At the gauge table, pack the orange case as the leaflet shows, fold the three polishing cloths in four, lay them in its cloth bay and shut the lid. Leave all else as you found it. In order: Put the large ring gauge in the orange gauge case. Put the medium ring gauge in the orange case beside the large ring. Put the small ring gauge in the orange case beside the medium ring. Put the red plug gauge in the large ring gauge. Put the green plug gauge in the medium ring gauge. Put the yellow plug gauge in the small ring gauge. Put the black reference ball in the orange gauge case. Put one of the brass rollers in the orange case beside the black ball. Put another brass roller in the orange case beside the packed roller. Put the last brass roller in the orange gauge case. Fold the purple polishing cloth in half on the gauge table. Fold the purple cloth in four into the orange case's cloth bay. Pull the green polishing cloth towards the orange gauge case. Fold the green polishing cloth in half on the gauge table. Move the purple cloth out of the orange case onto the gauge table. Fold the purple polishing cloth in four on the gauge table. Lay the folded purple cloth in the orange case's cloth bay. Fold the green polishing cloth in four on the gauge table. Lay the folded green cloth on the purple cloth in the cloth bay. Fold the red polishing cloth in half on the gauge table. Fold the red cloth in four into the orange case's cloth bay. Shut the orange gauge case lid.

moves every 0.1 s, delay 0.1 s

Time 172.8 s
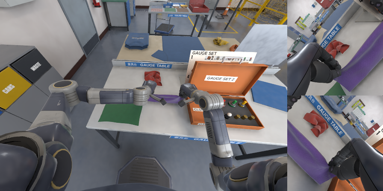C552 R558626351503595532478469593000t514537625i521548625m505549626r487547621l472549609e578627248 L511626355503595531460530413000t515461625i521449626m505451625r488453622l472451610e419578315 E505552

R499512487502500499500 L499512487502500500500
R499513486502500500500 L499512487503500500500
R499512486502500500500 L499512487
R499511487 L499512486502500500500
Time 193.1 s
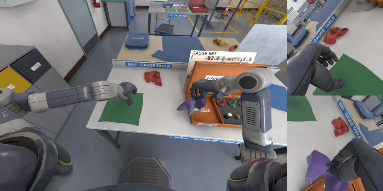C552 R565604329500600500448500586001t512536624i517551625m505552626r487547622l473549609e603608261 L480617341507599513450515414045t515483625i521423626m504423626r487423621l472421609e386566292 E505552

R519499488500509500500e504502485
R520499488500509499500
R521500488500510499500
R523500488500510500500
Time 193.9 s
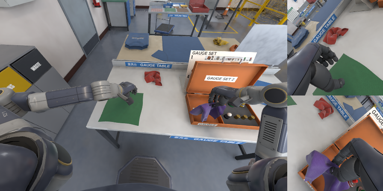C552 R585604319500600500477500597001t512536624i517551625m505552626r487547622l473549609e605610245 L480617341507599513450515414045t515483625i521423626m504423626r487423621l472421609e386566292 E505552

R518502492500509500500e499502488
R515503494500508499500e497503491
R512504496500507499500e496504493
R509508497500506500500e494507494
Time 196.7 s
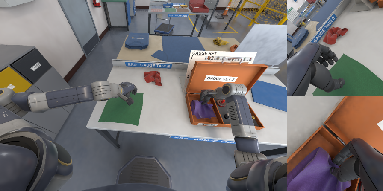C552 R597642348501599486497514599001t511536624i517551625m504552626r487547622l473549609e599613256 L480617341507599513451515414045t515483625i521423626m504423626r487423621l472421609e386566292 E505552

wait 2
R500500500t506527489i503486494m501492495r500501500l499502501
R500500501t505513495i503497498m500502498r499510501l498509501
R500500501t503496499i502511500m500512499r500514500l499515501
R500500501t502490500i499517500m500512499r500515499l500517500
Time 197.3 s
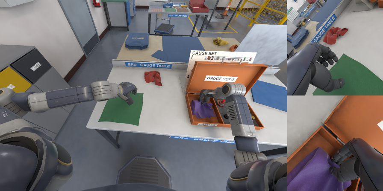C552 R598642349501599486497514599001t513537624i522552625m504554626r487552623l471554610e599613257 L480617341507599513451515414045t515483625i521423626m504423626r487423621l472421609e386566292 E505552

R500500501t502486501i499518500m500514500r501510499l501511500
Rt500490501i500510500m500508500r500509499l501507499
Rt500497501i500503500m500503500r500505500l501504499
hold
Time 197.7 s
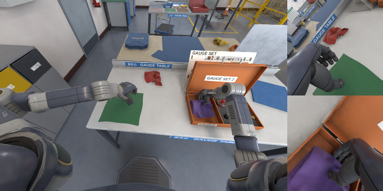C552 R598643350501599486497514599029t515525624i521569625m504569625r487566622l472568609e599613257 L480617341507599513451515414045t515483625i521423626m504423626r487423621l472421609e386566292 E505552

Ri500499500
hold
hold
R499493500t500492499i500508500m500508500r500508500l500508500
R499485500t500491499i500509500m500509500r500510500l500509500
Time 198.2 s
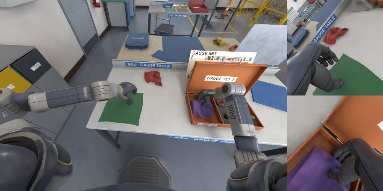C552 R598642350501599486497514599028t515526625i521568625m504568625r487568622l473570609e599613257 L480617341507599513451515414045t515483625i521423626m504423626r487423621l472421609e386566292 E505552

R499479499t500492500m500508500
R499475498
R499474497
R498474495501499501500
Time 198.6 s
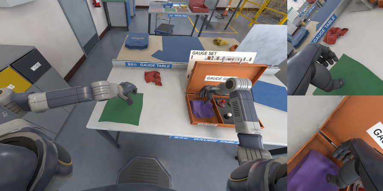C552 R597633349501599486497514599045t515517624i521577625m504577625r487578622l473579609e601610259 L480617341507599513451515414045t515483625i521423626m504423626r487423621l472421609e386566292 E505552

R496475493503498501500
R495475490504497500500e506495496
R493476487504497500500
R492477485505496501500
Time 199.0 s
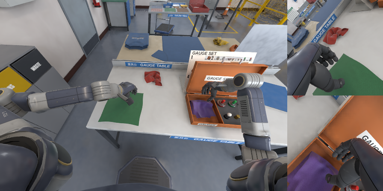C552 R596622346501600491493509599046t515516625i521577625m504577625r487578622l473579609e603608259 L480617341507599513450515414045t515483625i521423626m504423626r487423621l472421609e386566292 E505552

R491480484505496501500
R492482485504496501500
R493487488503497501500
R496491492503498501500
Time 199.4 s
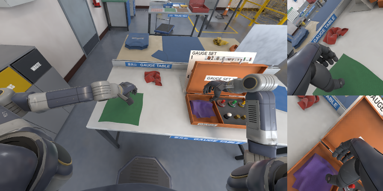C552 R592614340500600498488502599046t515516625i521577625m504577625r487578622l473579609e604609255 L480617341507599513450515414045t515483625i521423626m504423626r487423621l472421609e386566292 E505552

R497495495
hold
hold
hold
Rt504502500i500504500m500501500
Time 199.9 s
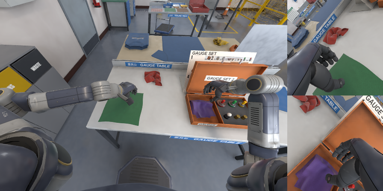C552 R591612339499600500486500599046t515516625i521577625m504577625r487578622l473579609e603609254 L480617341507599513451515414045t515483625i521423626m504423626r487423621l472421609e386566292 E505552

Rt530517498i501520499m500513503r500504500l500501500
Rt550539485i503541491m500539500r499517500l497509499
Rt549559468i505557476m500561488r497548491l492523493
Rt521567456i505546474m500560476r496553484l490534485
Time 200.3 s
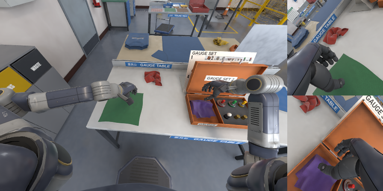C552 R591612339499600500486500599050t554539619i523606622m504602628r487588622l471584608e603609254 L480617341507599513451515414045t515483625i521423626m504423626r487423621l472421609e386566292 E505552

Rt490556461i503522484m500538477r497543480l491533480
Rt488530477i501507493l495518487
Rt492508495i499497503m500503497
Rt500492507i493478518m500483512r500493505l500499500
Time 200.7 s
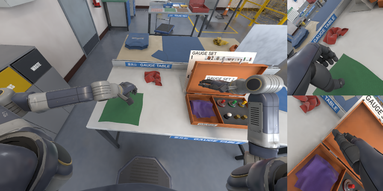C552 R591612339499600500486500599029t560602575i526640601m504651604r483639603l461619590e603609254 L480617341507599513451515414045t515483625i521423626m504423626r487423621l472421609e386566292 E505552

Rt494478513i490445528m500430519r502455518l502478512
Rt482466512i493421521m501399488r505412499l510439508
Rt469457502i497430507m502415461r506413463l515424481
Rt469462493m502458456r505445451l512444460
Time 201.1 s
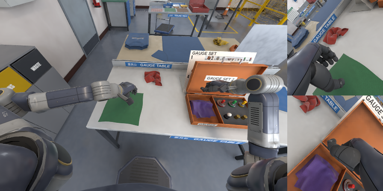C552 R591612339499600500486500599000t549577589i517577629m505565614r486573616l467578604e603609254 L480617341507599513451515414045t515483625i521423626m504423626r487423621l472421609e386566292 E505552

Rt480476493i501485497m501490477l509477464
Rt490490495i500496499l504497484
Rt497497499i500497499m500500494r501499494l502500494
R499502496500499500500t498498499r500500495l500501496
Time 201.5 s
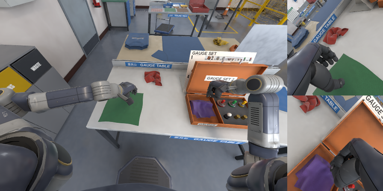C552 R591612339499600500486500599000t524546582i517551625m506543579r490540571l478538564e603609254 L480617341507599513451515414045t515483625i521423626m504423626r487423621l472421609e386566292 E505552

R497507491500497499500t498498499
R495513485500496499500r500501498
R494519480500495500500
R494522479500495500500
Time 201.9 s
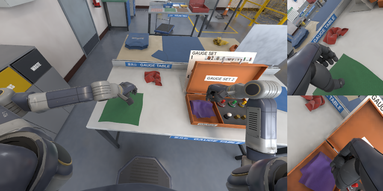C552 R590617334500600500482500598000t522544581i517548624m506544574r490540566l477539560e601612251 L480617341507599513451515414045t515483625i521423626m504423626r487423621l472421609e386566292 E505552

R494523481500495500500e482516478
R495525484500496500500e481515480
R497526486500497500500
R497526488
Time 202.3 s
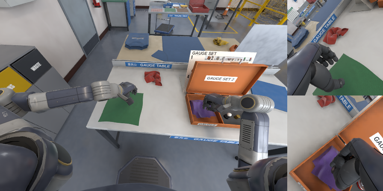C552 R588629326500600500475500597000t522544581i517548624m506544574r490540566l477539560e590622239 L480617341507599513451515414045t515483625i521423626m504423626r487423621l472421609e386566293 E505552

R498526491
R499526493
R499524495
R499520496
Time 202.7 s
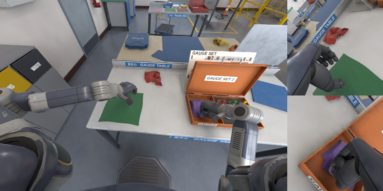C552 R587639323500600500474500597000t522544581i517548624m506544574r490540566l477539560e581626235 L480617341507599513450515414045t515483625i521423626m504423626r487423621l472421609e386566293 E505552

R500515497
R500509499
hold
hold
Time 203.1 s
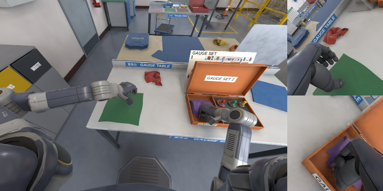C552 R587645323500600500475500597000t522544581i517548624m506544574r490540566l477539560e574629234 L480617341507599513451515414045t515483625i521423626m504423626r487423621l472421609e386566293 E505552

hold
hold
R500500499
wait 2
R500501498
hold
R500500499
hold
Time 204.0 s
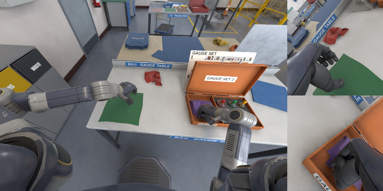C552 R587645323500600500475500597000t522544581i517548624m506544574r490540566l477539560e573629234 L480617341507599513451515414045t515483625i521423626m504423626r487423621l472421609e386566293 E505552

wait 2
Ri500499499
hold
Ri501497499
Ri501496499
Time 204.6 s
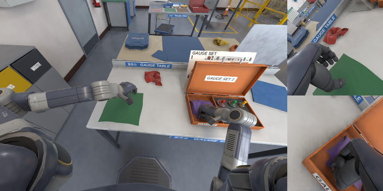C552 R587645323500600500474500597000t522544581i517547623m506544574r490540566l477539560e574629234 L480617341507599513451515414045t515483625i521423626m504423626r487423621l472421609e386566293 E505552

Ri501494498
hold
R499500499i500501500
R498500500i499503501
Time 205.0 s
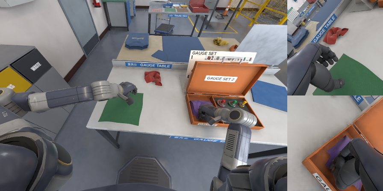C552 R587646323500600500475500597000t522544581i518541622m506544574r490540566l477539560e573629234 L480617341507599513451515414045t515483625i521423626m504423626r487423621l472421609e386566293 E505552

R497500500i499504502
R496501500
R496501500i500502501
R496502501i499505502
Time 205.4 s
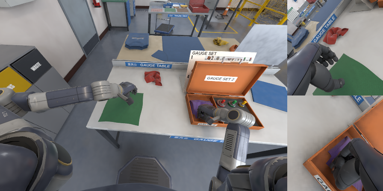C552 R586646323500600500475500597000t522544581i518544623m506544574r490540566l477539560e573629234 L480617341507599513451515414045t515483625i521423626m504423626r487423621l472421609e386566293 E505552

R497502501
R497502501
R496502501i499505502
R496502501
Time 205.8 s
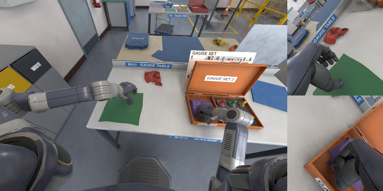C552 R584646324500600500475500597000t521544580i518545624m506544574r490540566l477539560e573629235 L480617341507599513451515414045t515483625i521423626m504423626r487423621l472421609e386566293 E505552

R496502500i499506502
R496503500i499507502
R496503501
R495502501i499507502
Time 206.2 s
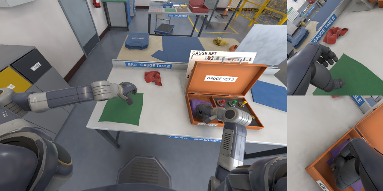C552 R583646324500600500475500597000t522544580i517546624m506544574r490540566l477539560e572629235 L480617341507599513451515414045t515483625i521423626m504423626r487423621l472421609e386566293 E505552

R496502501
R498502500500499500500i499507502
Ri499507502
Ri499508502
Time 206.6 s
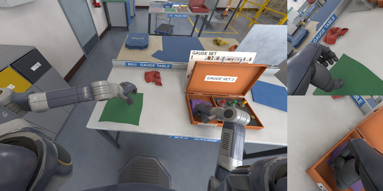C552 R582646325500600500474500597000t522544580i517547624m506544574r490540566l477539560e572629235 L480617341507599513451515414045t515483625i521423626m504423626r487423621l472421609e386566293 E505552

hold
R499498500
R500489500
R500478499i499505501
R500470498i500499500
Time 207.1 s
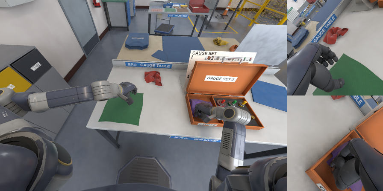C552 R582644325500600500474500597000t522544580i517550625m506544574r490540566l477539560e574629235 L480617341507599513451515414045t515483625i521423626m504423626r487423621l472421609e386566293 E505552

R496467500
R489468502500501500500i500499500
R480470504i500499500
R472474505500501501500e520489519
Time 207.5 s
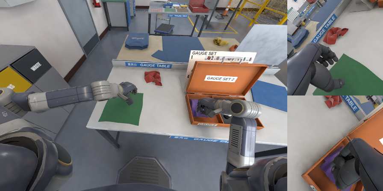C552 R580630325500600500474500597000t522544581i517549625m506544574r490540566l477539560e584625240 L480617341507599513451515414045t515483625i521423626m504423626r487423621l472421609e386566293 E505552

R469480505500502501500
R470488505
R470493505500501500500
R468495506500501500500
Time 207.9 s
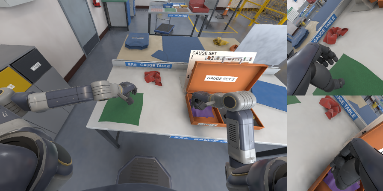C552 R567621328500600500476500597000t522544581i517548625m506544574r490540566l477539560e590621248 L480617341507599513451515414045t515483625i521423626m504423626r487423621l472421609e386566293 E505552

R467496506500501500500
R466497506500501500500
R466497505500501500500
R468498505e498494521
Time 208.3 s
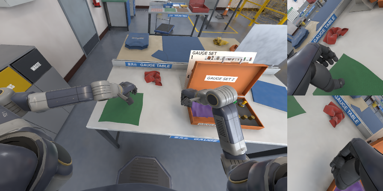C552 R552619331500600500478500598000t522544581i517548625m506544574r490540566l477539560e590620257 L480617341507599513451515414045t515483625i521423626m504423626r487423621l472421609e386566292 E505552

R474499504500501501500e498494517
R481499503e497497513
R489500501e497499508
R496500500
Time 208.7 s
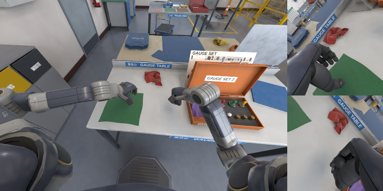C552 R540619333500600499479501598000t522544580i517548625m506544574r490540566l477539560e588618265 L480617341507599513451515414045t515483625i521423626m504423626r487423621l472421609e386566292 E505552

hold
hold
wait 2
Rt499500502i500503501m500500501
Rt499498518i499517504m500501512r500499505l500499501
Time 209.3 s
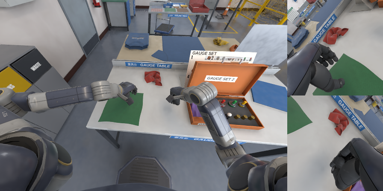C552 R539619333499600499479501598000t521544581i517548625m506544574r490540566l477539560e588617266 L480617341507599513451515414045t515483625i521423626m504423626r487423621l472421609e386566292 E505552

Rt496481538i500537504m499511533r499501524l501497514
Rt495458541i502546500m498541547r498527550l499510538
Rt495448526i504541496m498555539r497554551l495543546
Rt498462508i502525495m499546519r498564530l494566528
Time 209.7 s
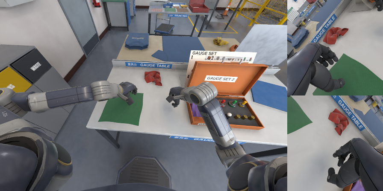C552 R539619333499600499479501598041t517519622i518586629m505565616r489549605l477539586e588617266 L480617341507599513451515414045t515483625i521423626m504423626r487423621l472421609e386566292 E505552

Rt499480498i503514496m500525502r500538508l496552508
Rt500492498m500513499r500518498l499529494
Rr500508499l500510495
Rr500507499
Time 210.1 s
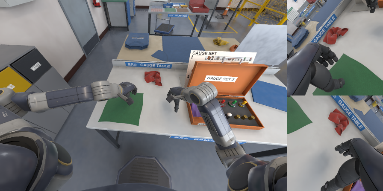C552 R539619333499600499479501598096t515489623i521601626m504603625r488601622l472601604e588617266 L480617341507599513451515414045t515483625i521423626m504423626r487423621l472421609e386566292 E505552

hold
R495499500t500508501i500495500m500491500r500491499l500492504 L496500500499500500500t500499500i500501500m500501500r500501500l500501500
R486499501t500512502i500491500m500488500r500488500l500489505 L488500501498499501500
R476500503t500514501m500488500r500489500l500489505 L478500503497498501500e491489487
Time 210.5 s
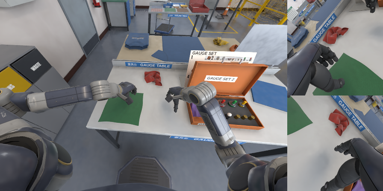C552 R536619334499600499479501598088t515494624i521595627m504599625r488599622l473596607e587617268 L477617341506599511451513414044t515483625i521423626m504424626r487423621l472421609e385565291 E505552

R467502505501500499500t500512500m500488500r500488500l500490502 L471502504497497502500e488486483
R463503506t499510500i500495499m500488500r500489500l500488501 L468503504496497502500
R464503506t499512500i500491500m500488500r500489500l500489500 L469504504496497502500
R467504505t500512500i500490500m500488500r500488500l500496500 L471506504496497502500
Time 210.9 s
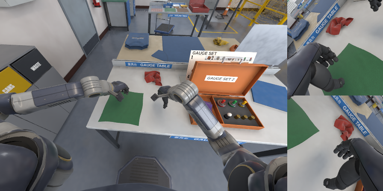C552 R523620336500600500479500598066t515507625i521589626m504586625r488587622l473583609e583615275 L466619343504600506454507411043t515482625i521424626m504424626r487423621l472421609e381561284 E505552

R469506504i500490500m500495500r500495500l500498500 L473507504497498502500
R471507504t500502500i500497500m500495500r500495500e487494515 L476508503497498502500e495493488
R473507504t500502500i500495500m500498500r500498500 L478509503497498501500e496494491
R474508504t500503500i500498500 L480510503498498501500e497498492
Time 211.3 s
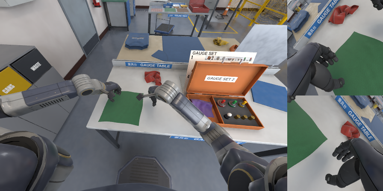C552 R508624339501600500479500598047t515516625i521579626m504577625r488578622l473579609e575612285 L453623345501600501457501410043t515482625i521424626m504424626r487423621l472421609e377558276 E505552

R476509503t501512498i500493499m500496499 L481511502498498501500
R478509503t500501500i500498500m500500499 L483511502498499501500
R480510503m500501500 L486512501499499501500
R482511503i500502500 L488513501
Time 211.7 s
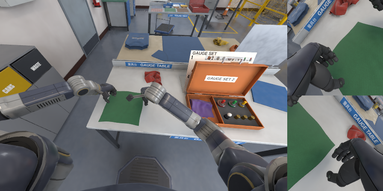C552 R499627340501600500479500598038t515522624i521575626m504575625r488577622l473579609e570612288 L446628346500600498459498409043t515482625i521424626m504424626r487423621l472421609e376558274 E505552

R484512502t500497500 L490514501
R486515501 L491517501
R487520501 L493520500
R489524501 L494522500e501511500
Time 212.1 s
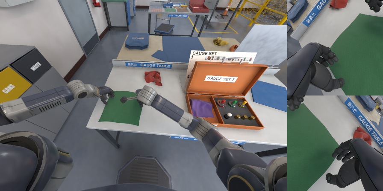C552 R492634342500600500479500598044t515518624i521576625m504577625r488577622l473579609e565612289 L441635347500600498460498409043t515482625i521424626m504424626r487423621l472421609e376562271 E505552

R492524501 L497521500
R494521500 L498518500
R497515499e500502498 L500514499
R499509499 L500508499
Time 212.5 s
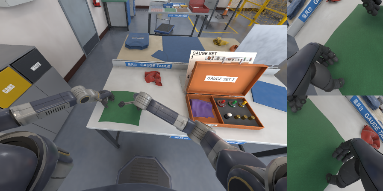C552 R488644342500600500479500598044t515517624i521576625m504577625r488577622l473579609e563615287 L439644347500600498460498409043t515482625i521424626m504424626r487423621l472421609e376567271 E505552

hold
hold
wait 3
L501498499
R502499499
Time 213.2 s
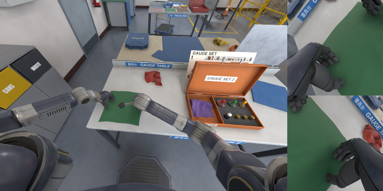C552 R487646342500600500479500598044t515517624i521576625m504577625r488577622l473579609e564615287 L439646347500600498460498409043t515482625i521424626m504424626r487423621l472421609e376569271 E505552

hold
hold
hold
R501501499 L501500499
L501501499
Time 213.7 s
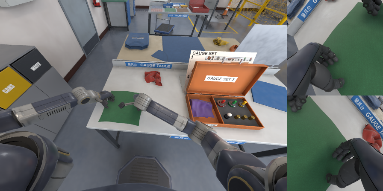C552 R488645342500600500479500598044t515517624i521576625m504577625r488577622l473579609e564615286 L439645347500600498460498409043t515482625i521424626m504424626r487423621l472421609e376568271 E505552

R501502499 L501502499
L501503499
R500501500 L501503499
R500501500 L501503499
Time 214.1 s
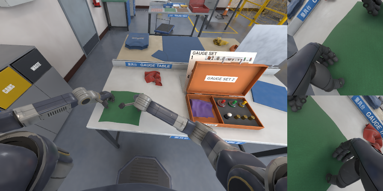C552 R488646342500600500479500598044t515517624i521576625m504577625r488577622l473579609e564615286 L439646347500600498460498409043t515482625i521424626m504424625r487423621l472421609e376569271 E505552

R501501499 L501504499m500499500
R501502499 Li500499500
hold
R501503499
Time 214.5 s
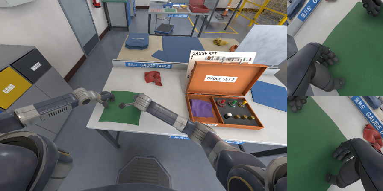C552 R488647343500600500479500598044t515517624i521576625m504576625r488577622l473579609e564615286 L439647348500600499460499409043t515482625i521425625m504425625r487423621l472421609e376570271 E505552

L500503498i500498500m500498500
hold
Rm500499500 Lt501500499
hold
Lm500498501
Lt500501500i501498501
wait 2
Rt500505500i500495500m500495500r500495500l500495500 Lt500495500i500504500m500504500r500505500l500505500
Lt500495500i500505500m500505500
Rr500495500l500495500 Li500505500r500505500l500505500
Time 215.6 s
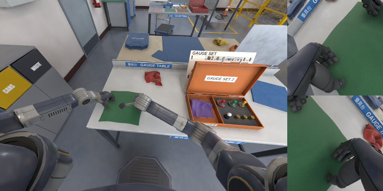C552 R488647343500600500479500598043t515517624i521576625m504575625r488576622l473578609e564615286 L439647348500600499460499409043t515482624i521424625m504424625r487424621l472422609e376570271 E505552

Rt500504500i500495500m500495500r500494500l500495500 Lt500497500i500505500m500505500r500505500l500505500
R500502499t500504500m500495500r500494500l500495500 Lt500497500i500505500m500505500r500505500l500505500
Rt500504500i500495500m500495500r500494500l500495500 Li500505500m500505500r500505500l500505500
R501503499t500504500i500495500m500495500r500494500l500495500 Lt500497500i500505500m500505500r500505500l500505500
